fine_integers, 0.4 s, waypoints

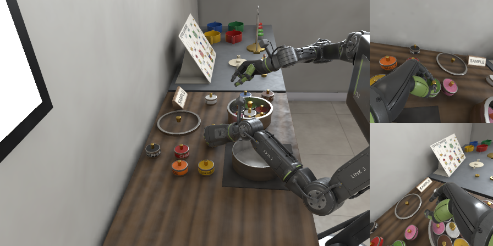R 466 -327 190, 71 27 -65, 36 -93 0, 14, tips 15 27 124, 15 67 125, 6 44 75, -10 40 67, -21 39 59. L 548 -145 60, 14 -75 -65, -98 -18 -1, 1, tips 15 -34 124, 16 -57 125, 6 -44 72, -10 -40 63, -21 -39 57. Base. Camera 466 875 778, 15 -83 -54, -99 -13 -7
46561,-32728,19021,-26789,-4963,-12363,1369,1510,2652,12397,1549,6687,12495,632,4356,7460,-987,3987,6651,-2129,3925,5918,54805,-14510,6013,18807,-15732,8752,123,1479,-3392,12387,1603,-5667,12484,636,-4364,7174,-979,-3981,6341,-2135,-3934,5715,0,0,0

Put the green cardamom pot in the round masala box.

46546,-32702,19043,-26749,-4969,-12401,1294,1512,2690,12392,1535,6712,12494,599,4364,7377,-1004,3986,6603,-2090,3922,5952,52473,-13880,12866,18803,-15741,8752,46,1677,-4589,12004,1767,-4574,12057,641,-4379,6682,-975,-3994,5951,-2090,-3939,5432,16,29,-2
